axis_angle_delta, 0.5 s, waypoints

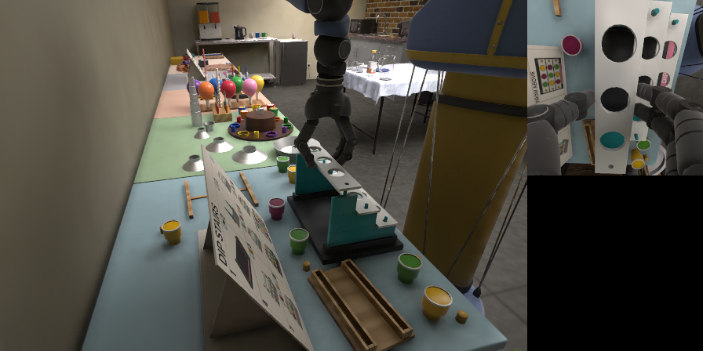R 585 -132 214, -2 -1 -100, -89 46 2, 49, tips 0 -36 176, 15 35 178, -15 35 178. Base. Camera 1147 303 543, -56 -68 -47, -76 65 -3

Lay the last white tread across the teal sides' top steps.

position: 0.1 -0.2 -0.4; rotation: 0.75 -0.10 0.65 0.3; gripper: 3.4; thumb: 0.0 1.0 -0.2; index: 0.0 -0.9 -0.2; middle: 0.0 -0.8 -0.2
base: 0.0 0.0 0.0
